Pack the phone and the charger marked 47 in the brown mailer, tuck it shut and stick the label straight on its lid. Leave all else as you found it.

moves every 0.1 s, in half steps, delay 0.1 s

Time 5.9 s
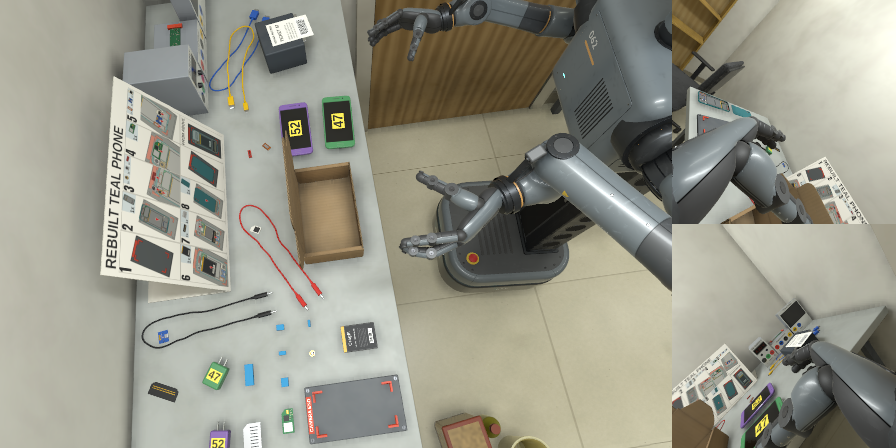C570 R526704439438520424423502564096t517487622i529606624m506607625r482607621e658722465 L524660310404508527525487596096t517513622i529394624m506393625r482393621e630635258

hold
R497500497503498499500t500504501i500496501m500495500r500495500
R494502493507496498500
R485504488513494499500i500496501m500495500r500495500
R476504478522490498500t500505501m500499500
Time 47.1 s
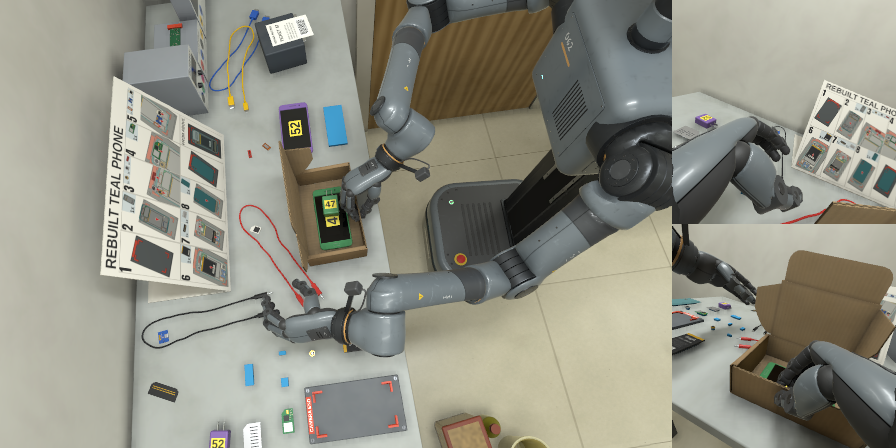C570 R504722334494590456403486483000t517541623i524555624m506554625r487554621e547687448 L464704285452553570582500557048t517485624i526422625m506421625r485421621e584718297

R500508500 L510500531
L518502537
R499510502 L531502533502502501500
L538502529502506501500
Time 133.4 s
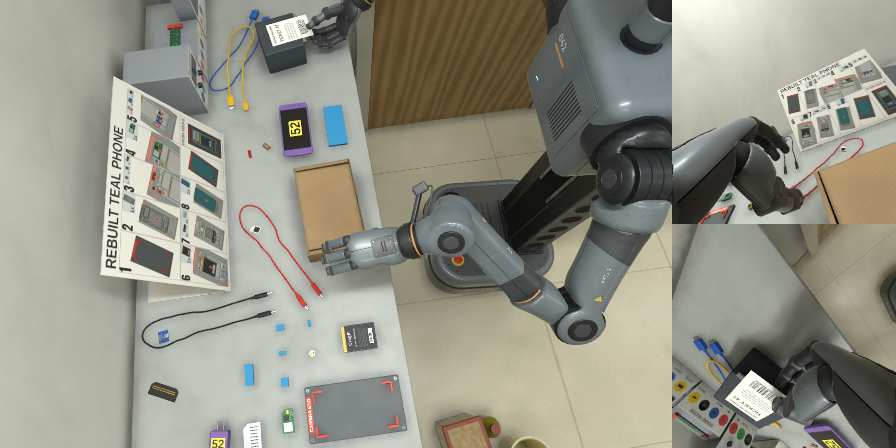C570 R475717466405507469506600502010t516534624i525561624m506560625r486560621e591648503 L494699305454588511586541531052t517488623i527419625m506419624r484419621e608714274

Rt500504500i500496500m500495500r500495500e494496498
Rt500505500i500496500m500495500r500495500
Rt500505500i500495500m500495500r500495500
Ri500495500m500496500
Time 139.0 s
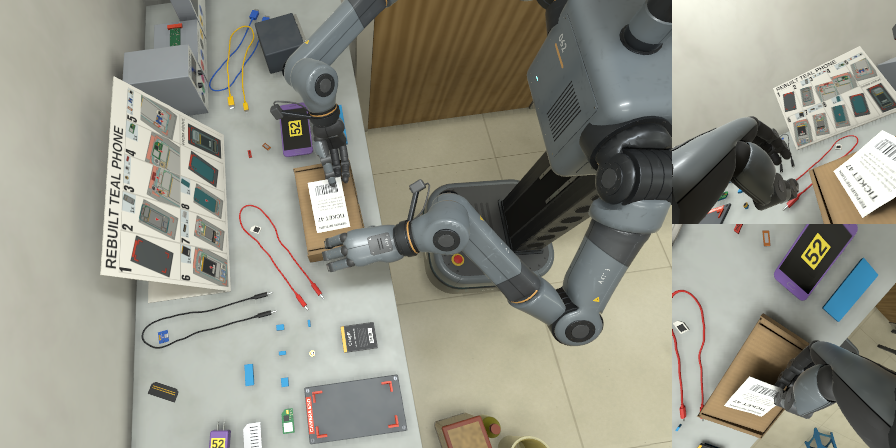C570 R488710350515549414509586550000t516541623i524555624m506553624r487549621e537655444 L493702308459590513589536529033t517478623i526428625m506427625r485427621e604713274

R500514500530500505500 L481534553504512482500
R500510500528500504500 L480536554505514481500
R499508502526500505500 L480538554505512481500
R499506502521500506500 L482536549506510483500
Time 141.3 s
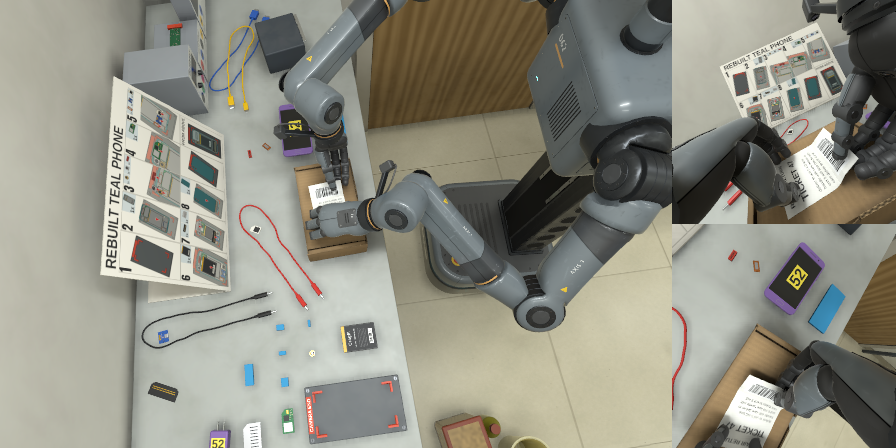C570 R488715350512571431505569572000t516541624i524554624m506553624r487549621e537649433 L486716329483596524598514517038t517482624i526427625m506427625r485427621e589714281

Ri500497499 L494494538t499498500
L493506536500500500500t499497499
L495514526
L499518515
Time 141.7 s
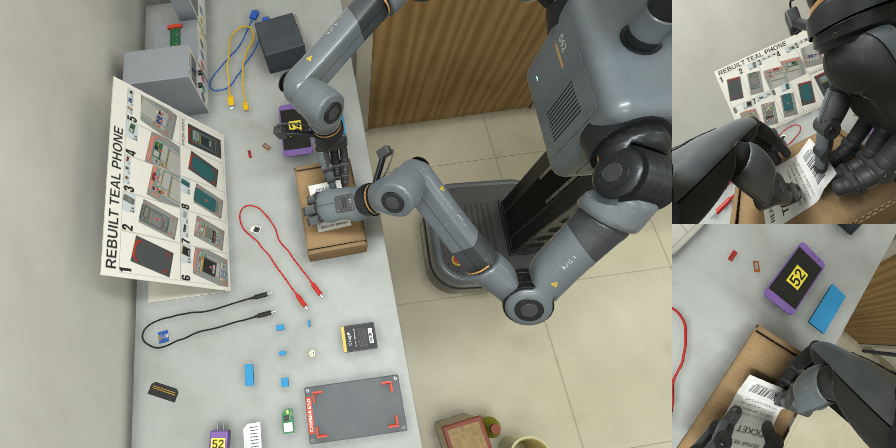C570 R488715350512571431505569572000t516541624i524555625m506553624r487549621e537649433 L485716337482596523598514517037t517480624i526427625m506427625r485427621e585714285

Rt501503499i500497499m500499500 L500514504
Rt500501500i500499500 L499516502
Rt500499500i500501500m500501500r500501500 L497516501t501501501
R499502497t500499500i500502500r500502500
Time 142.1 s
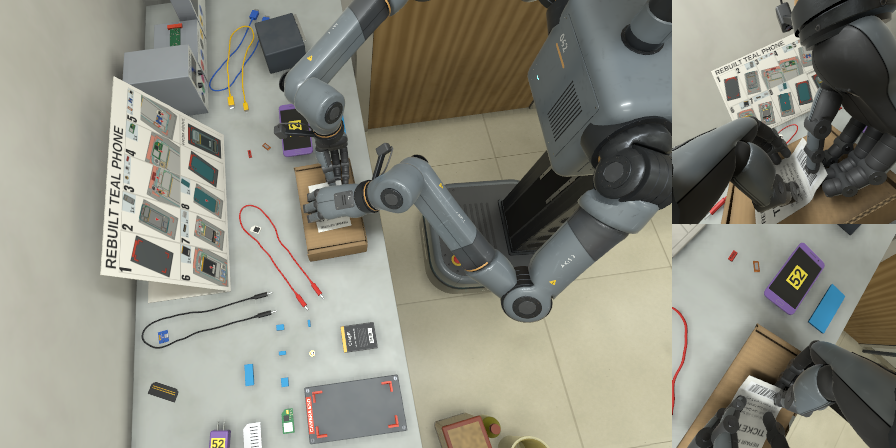C570 R488714350511571431505569572000t516540624i524555625m506554625r487549621e537649432 L485717338482596523597514517035t516479623i526427625m506427625r485427621e585715285

R499502497t500498500i500503500m500502500r500503500 L498516499
Rt500498500i500503500m500503500r500503500 Lt501502501
Rt500493499i501506500m500507500r499507500 Lt501502501
Rt500493499i501506500m500509500r499507500 Lt501503501
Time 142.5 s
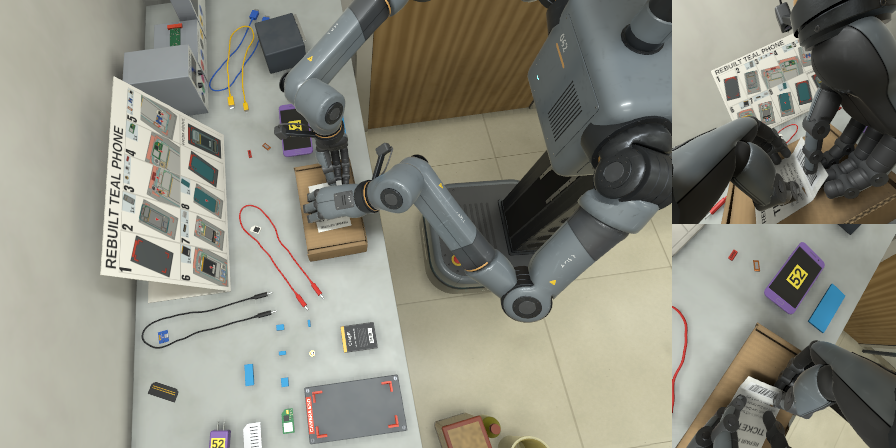C570 R489714350512571431505569572003t516538624i524558624m506556624r487552621e537649432 L485717337482596523598514517034t517478623i526427625m506427625r485427621e585715285

Ri500503500m500509500r499508500
Rm500507500r499506500
hold
Rt501500500 Lt501504501
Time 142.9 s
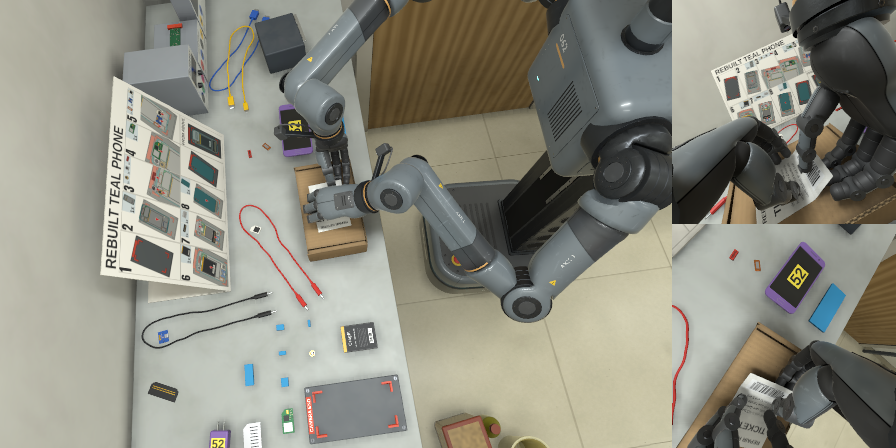C570 R488714349511571431505569572014t516531623i525562624m506562623r486561621e537649432 L485717337482596523598514517035t517478624i526427625m506427625r485427621e585715285

R497502503m500505501
R497500503 Lt500504500
R497498503m500505502
R495496507
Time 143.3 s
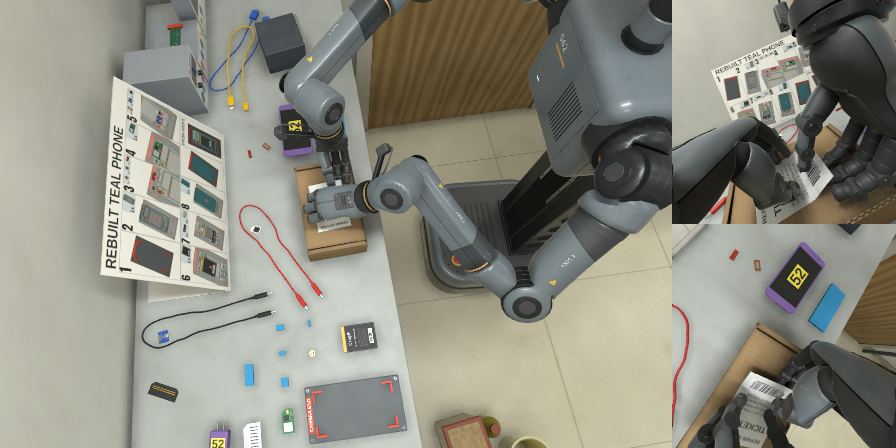C570 R488714349512571431505569572015t517531623i525562624m506564624r486562621e537649432 L485717337482596523598514517035t517478624i526427625m506427625r485427621e585715285

R496494511 Lt500504501
R494492515m500501500
R495490519m500499500 Lt499505501
R494488521m500496499
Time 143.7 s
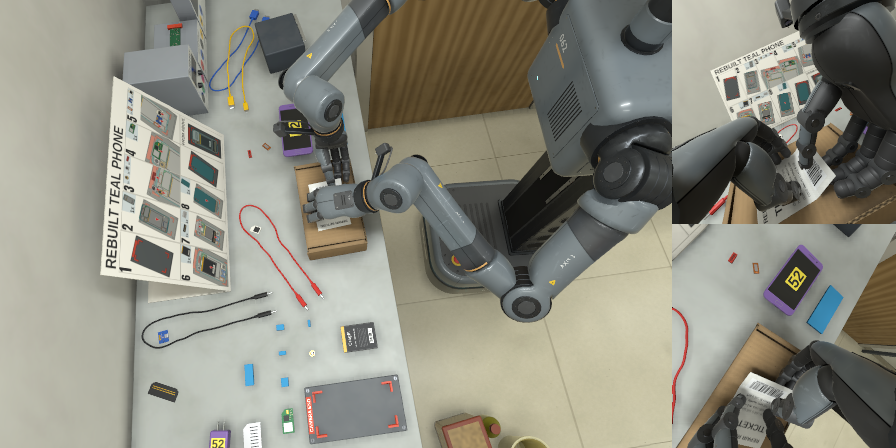C570 R488712352511571431505569572017t517531623i525562624m506567625r486562621e537648434 L485717338482596523598514517035t518479624i526427625m506427625r485427621e585715285

R494486521m500496499 Lt499505501
R493484525m500497499
R492484527m500498500 Lt498505501
R492488521
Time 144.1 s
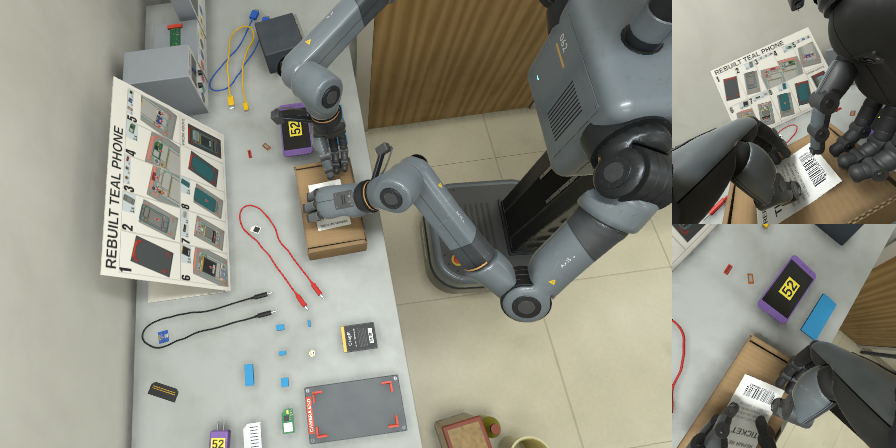C570 R487709357511571431505569572015t517531623i525562624m506563624r486562621e538646439 L485717338482596524598514517035t518479624i526427625m506427625r485427621e585715285

R495492513
R497496508 Lt498506500
hold
Lt497506500
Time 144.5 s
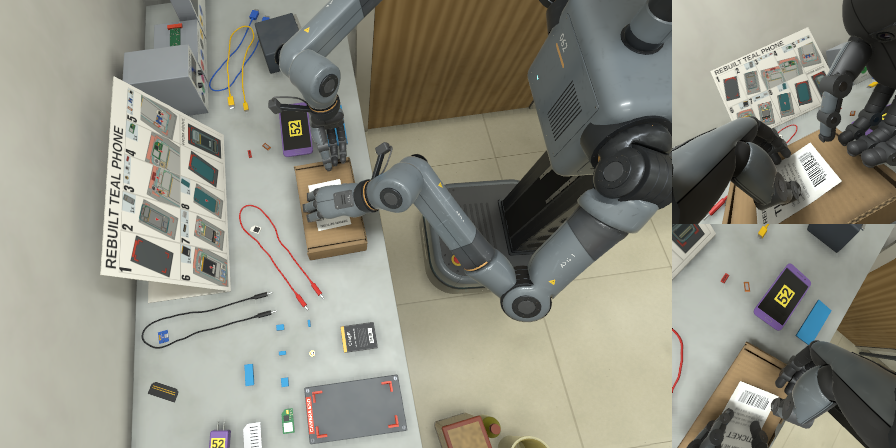C570 R487707360511571431505569572014t517531623i525562624m506562625r486562621e538645440 L485717338482596524598514517035t518479623i526427625m506427625r485427621e585715285

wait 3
R496504499
Lt497506501
R496504499
Lt496506501
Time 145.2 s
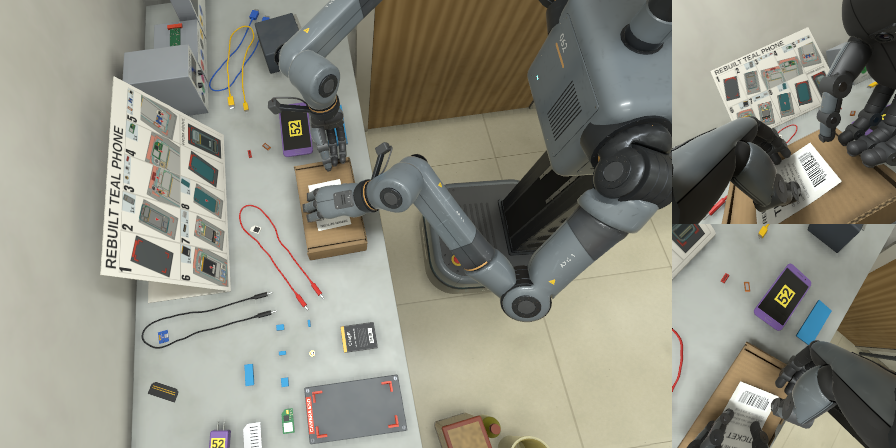C570 R486707360512571431505569572014t517531623i525562624m506562625r486562621e538645440 L485717338482596524597514517035t518479624i526427625m506427625r485427621e585715285

hold
hold
R500498511t500494500i501506500m500506500r499506500 L499512497
R501496526t500488500i501512500m500512500r499512500 L501504498t496507500
R502490546t500484500i502516500m500516500r499511500 L500496506
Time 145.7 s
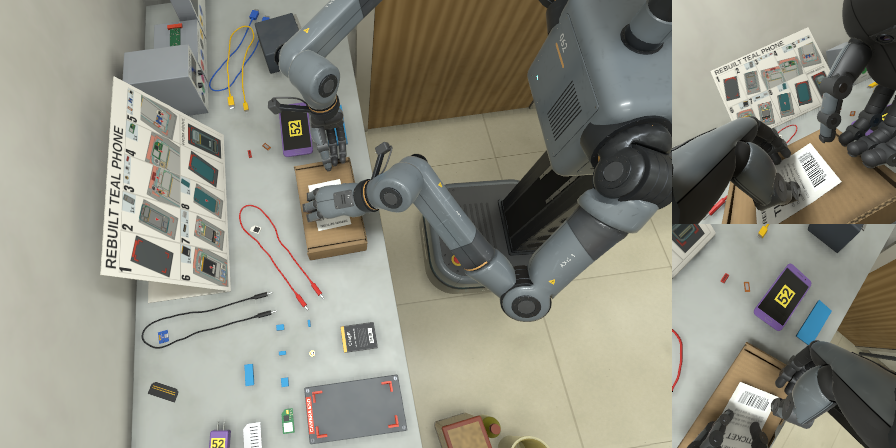C570 R487707361511571431505569572020t517528623i525565624m506565625r486565621e538645443 L485717338482596524598514517036t517479624i526427625m506427625r485427621e585715285

R506486564t500485500i501515500m500515500r499514500 L498488516
R509484574r499510500e518478560 L496488533t500502500
R511484574 L497494544t502496500
R508486558r500503500 L497506537500502500500t503495500
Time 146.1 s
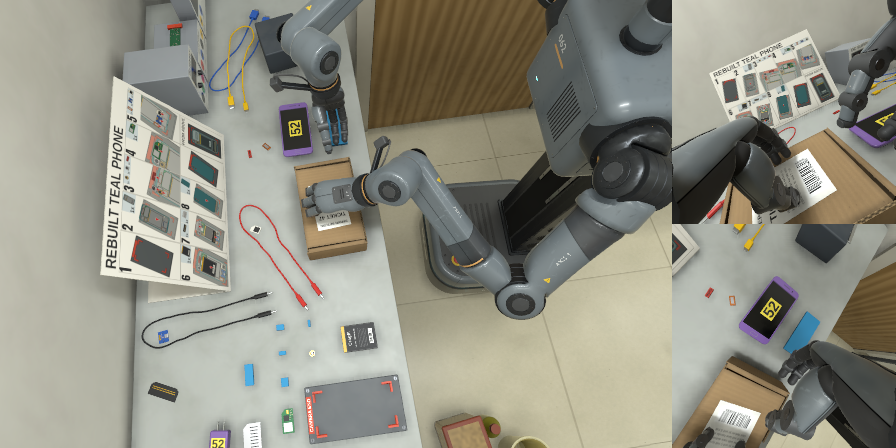C570 R488704375511571431505569572053t517512623i527582625m506582625r484581621e542641455 L484715343483596523598514517041t514485624i526427625m506427625r485427621e581714289

R504492540 L497514526
R501496520 L499518515t501497500
L500516506
L499514502t501499500
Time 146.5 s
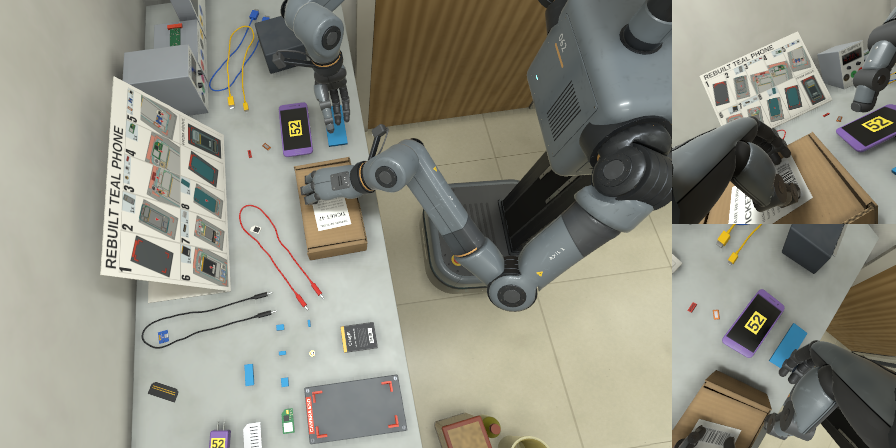C570 R489702383511571431505569572055t517511623i527582624m506583625r484583621e544640460 L484717348482596523598514517036t516480624i526427625m506427625r485427621e580715291

L497516501e504498495
hold
Lt502500500
hold
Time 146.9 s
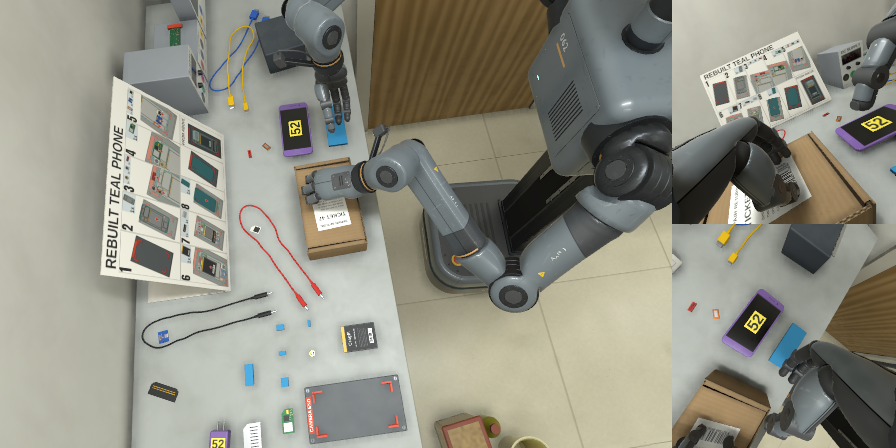C570 R489702383511571431505569572055t517511623i527582625m506583625r484583621e544640460 L484717348483596523598514516036t516479623i526427625m506427625r485427621e580714290

hold
hold
Lt502501501
R497502501
R497502503
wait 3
R500498504t500495500i500505500m500505500r500505500 L497504501t503501501
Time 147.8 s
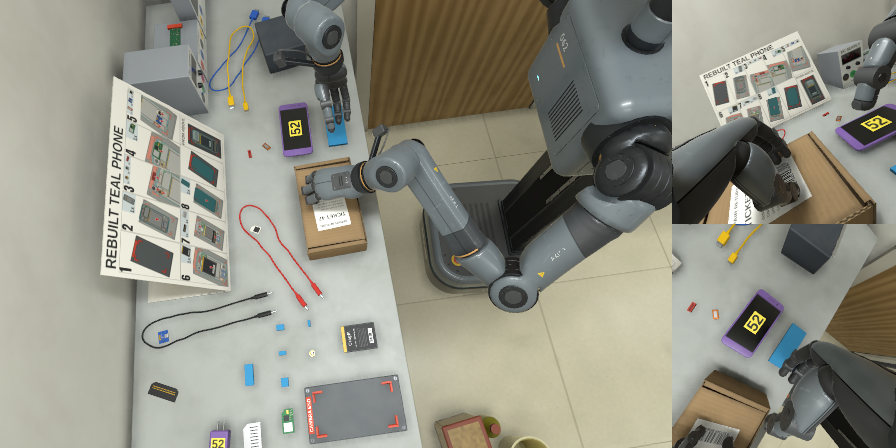C570 R489702383511571431505569572055t517511623i527582624m506583625r484583621e544640460 L484717348483596523598513516035t516479623i526427625m506427625r485427621e580714290

R507492509t500489500i501510500m500511500r499511500 L499492497
R517484517t500488500i501511500m500511500r499511500 L503474486
R528478523t500492500 L512456468t499502500i500498500m500498500r500498500
R535474526 L526456446t498507499i501492500m500492500r499493500
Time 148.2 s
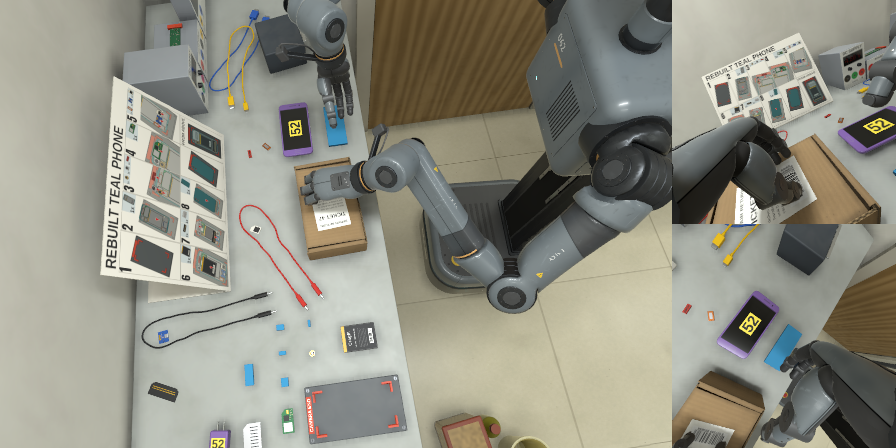C570 R492699387511571431505569572078t517499623i528594625m506594625r483594621e547638465 L485712345483596523598513516037t519480624i526427625m506426625r485426621e580713288

R535474528 L534464425t498512499i501487500m500487500r499487500
R530478524 L537470411t499514500i501486500m500486500r499486500
R523482517 L537472407
R515488512 L536474409
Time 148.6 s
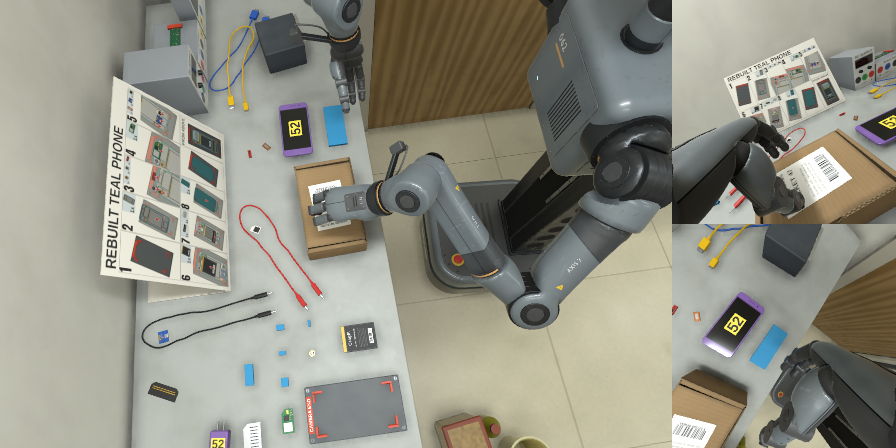C570 R499694392511571431505569572080t517498623i528594625m506595625r483595621e552635471 L493704327482596524598514516066t517495624i527412625m506411625r484411621e590712279

R506494507 L535474411498500499500
L534474414
L531476422
L524482441
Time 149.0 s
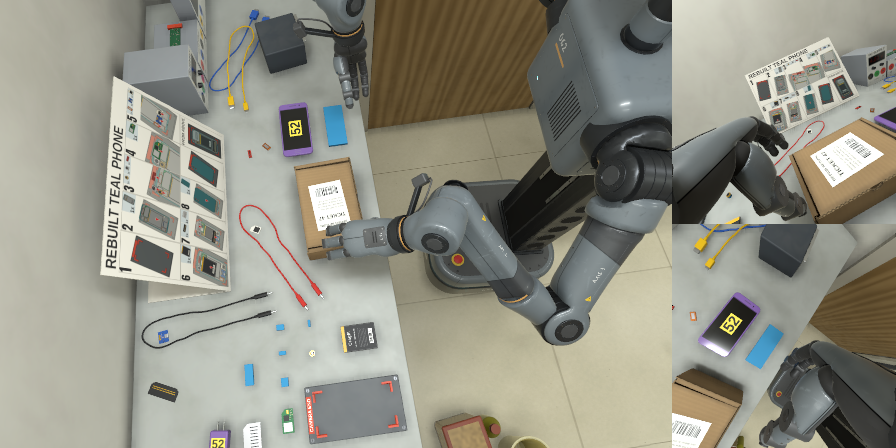C570 R499694392512571431505569572080t517498623i528594625m506595625r483595621e552635472 L500699308482596524598514516069t517496624i527411625m506410625r484410621e600710273

L516490461
L509496482
L501498496
hold
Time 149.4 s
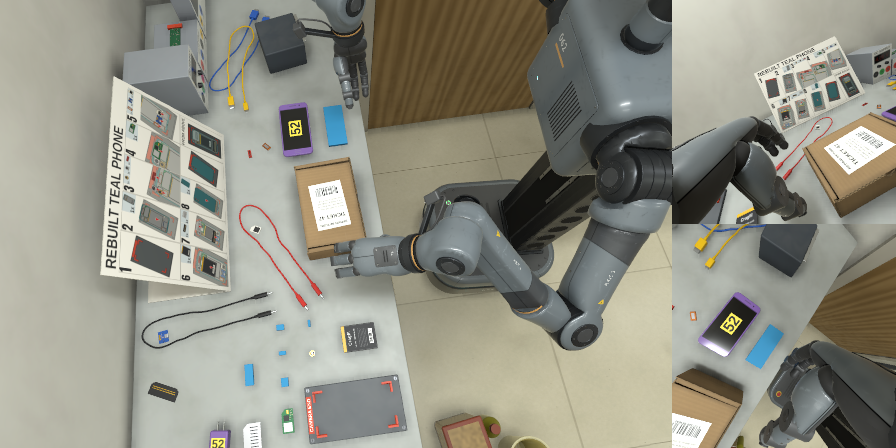C570 R499694392512571431505569572080t517498623i528594625m506595625r483595621e552635472 L503697303483596524598514516069t517496624i527411625m506410625r484410621e603710271

hold
R502500501
hold
hold
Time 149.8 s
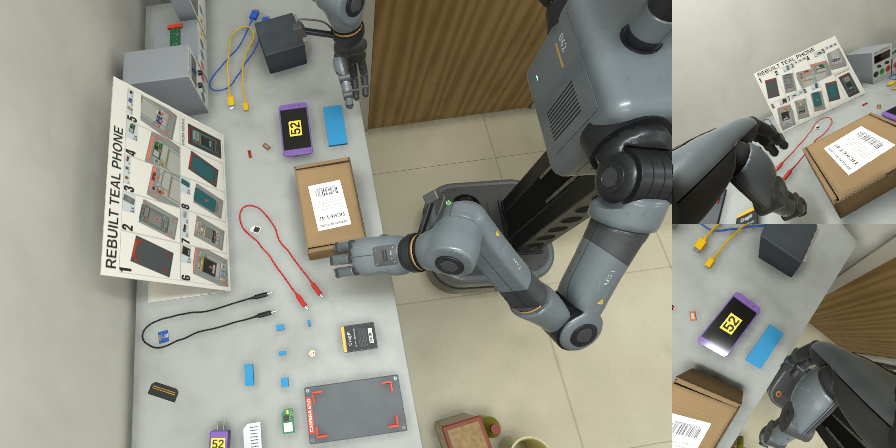C570 R500694392512571431505569572080t517498623i528594625m506595625r483595621e552635472 L503697303483596524598514516069t517496624i527411625m506410625r484410621e603710271

L500500500
hold
hold
hold
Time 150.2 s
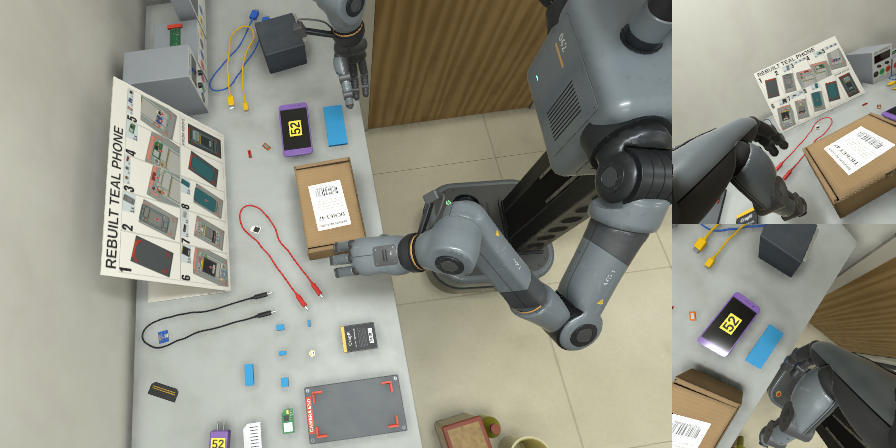C570 R499694392512571431505569572080t517498623i528594625m506595625r483595621e552635472 L502697303483596524598514516069t517496624i527411625m506410625r484410621e603710271

hold
hold
hold
hold
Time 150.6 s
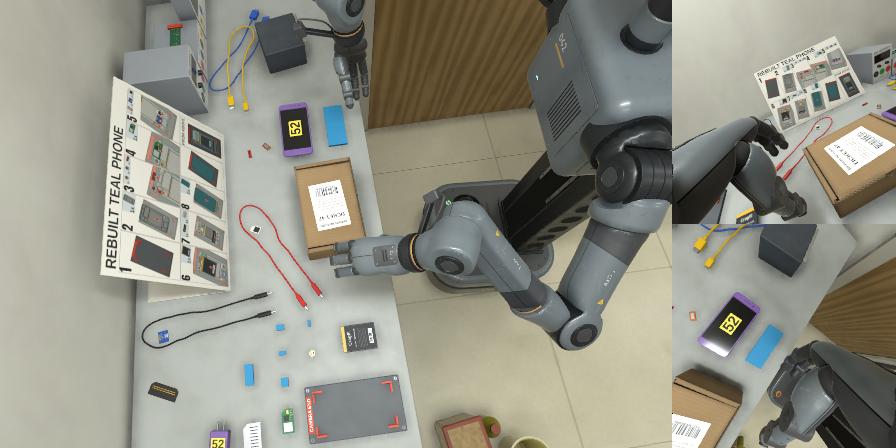C570 R499694393512571431505569572080t517498623i528594625m506595625r483595621e552635472 L502697303483596524598514516069t517496624i527411625m506410625r484410621e603710271

done
